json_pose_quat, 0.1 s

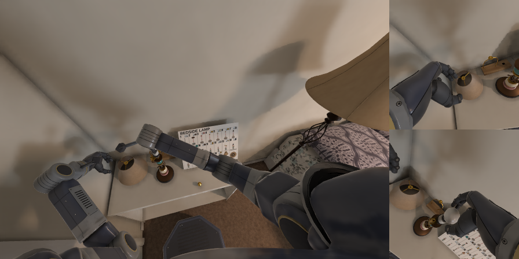R 492 106 376, 0 0 -100, 98 22 0, 52, tips 15 13 125, 24 80 125, 7 80 125, -10 41 61, -22 40 55. L 462 328 323, 4 -20 -98, -99 -17 0, 44, tips 15 -17 124, 24 -76 126, 6 -77 126, -10 -40 66, -21 -39 59. Base. Camera 108 -17 922, 62 -15 -77, -23 -97 0
{"right": {"position": [0.492, 0.106, 0.376], "rotation": [0.000, -0.626, -0.780, 0.003], "gripper": 0.052, "thumb": [0.015, 0.013, 0.125], "index": [0.024, 0.080, 0.125], "middle": [0.007, 0.080, 0.125], "ring": [-0.010, 0.041, 0.061], "little": [-0.022, 0.040, 0.055]}, "left": {"position": [0.462, 0.328, 0.323], "rotation": [0.067, 0.761, -0.640, 0.080], "gripper": 0.044, "thumb": [0.015, -0.017, 0.124], "index": [0.024, -0.076, 0.126], "middle": [0.006, -0.077, 0.126], "ring": [-0.010, -0.040, 0.066], "little": [-0.021, -0.039, 0.059]}, "base": [0.000, 0.000, 0.000]}

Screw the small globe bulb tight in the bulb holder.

{"right": {"position": [0.493, 0.107, 0.376], "rotation": [-0.001, -0.469, -0.883, 0.004], "gripper": 0.053, "thumb": [0.015, 0.012, 0.125], "ring": [-0.010, 0.041, 0.064], "little": [-0.021, 0.040, 0.057]}, "left": {"thumb": [0.014, -0.017, 0.124], "index": [0.024, -0.076, 0.125], "middle": [0.006, -0.076, 0.126], "little": [-0.021, -0.040, 0.059]}}
